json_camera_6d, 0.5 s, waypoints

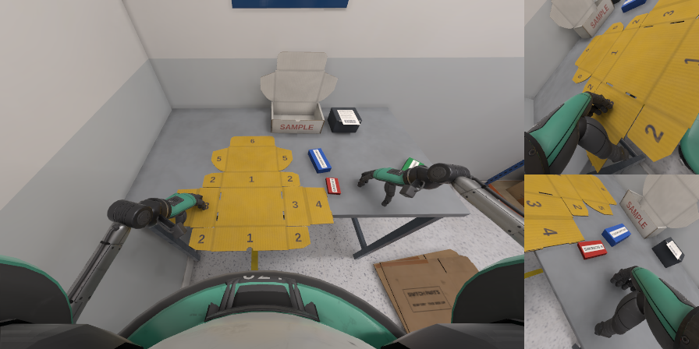R 400 67 632, 3 67 74, -48 -64 60, 83, tips 15 -2 124, 21 96 125, 4 96 126, -12 96 122, -28 95 107. L -229 145 578, -4 65 76, -41 68 -61, 83, tips 15 2 125, 21 -96 125, 4 -95 125, -12 -97 122, -27 -96 107. Base. Head 0 52. Camera 1418, 0 -60 -80
{"right": {"position": [0.400, 0.067, 0.632], "rotation": [-0.879, 0.374, -0.296, -0.476, -0.644, 0.599], "gripper": 0.083, "thumb": [0.015, -0.002, 0.124], "index": [0.021, 0.096, 0.125], "middle": [0.004, 0.096, 0.126], "ring": [-0.012, 0.096, 0.122], "little": [-0.028, 0.095, 0.107]}, "left": {"position": [-0.229, 0.145, 0.578], "rotation": [0.909, 0.336, -0.246, -0.415, 0.678, -0.607], "gripper": 0.083, "thumb": [0.015, 0.002, 0.125], "index": [0.021, -0.096, 0.125], "middle": [0.004, -0.095, 0.125], "ring": [-0.012, -0.097, 0.122], "little": [-0.027, -0.096, 0.107]}, "base": [0.000, 0.000, 0.000], "head": [-0.001, 0.899]}

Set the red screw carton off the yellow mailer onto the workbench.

{"right": {"position": [0.374, 0.046, 0.613], "rotation": [-0.899, 0.343, -0.272, -0.437, -0.660, 0.611], "gripper": 0.087, "thumb": [0.015, -0.004, 0.124], "index": [0.021, 0.098, 0.125], "middle": [0.004, 0.098, 0.126], "ring": [-0.012, 0.098, 0.122], "little": [-0.028, 0.098, 0.106]}, "left": {"position": [-0.230, 0.150, 0.583], "rotation": [0.911, 0.330, -0.248, -0.411, 0.661, -0.628], "gripper": 0.088, "thumb": [0.015, 0.002, 0.125], "index": [0.021, -0.096, 0.125], "middle": [0.002, -0.106, 0.126], "ring": [-0.012, -0.097, 0.122], "little": [-0.027, -0.097, 0.106]}, "base": [0.000, 0.000, 0.000], "head": [-0.002, 0.899]}
